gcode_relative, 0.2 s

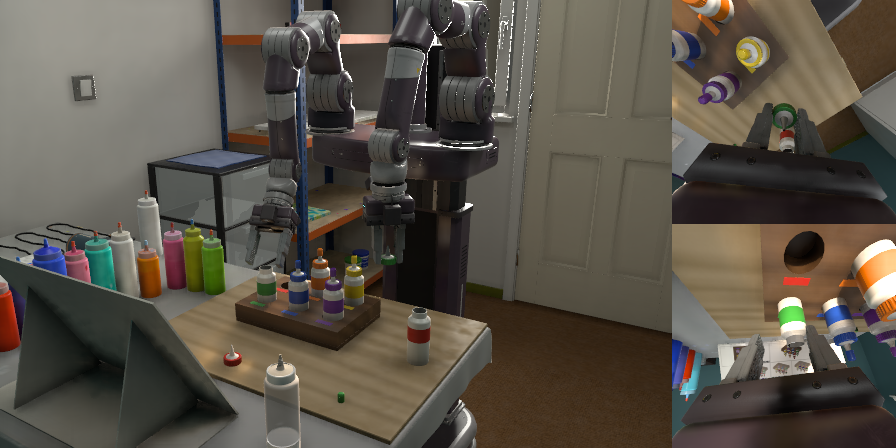R 430 -107 129, 60 20 -78, -32 95 0, 60. L 368 169 175, 0 1 -100, -66 75 1, 33. Base. Camera 1358 728 597, -78 -54 -30, -57 82 -1

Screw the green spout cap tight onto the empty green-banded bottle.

T1 G91 G1 X10.7 Y13.1 Z-27.5 A3.5 B-8.9 C7.4 S59.8
T2 G91 G1 X16.5 Y-48.6 Z3.7 A0.0 B0.1 C15.7 S21.9
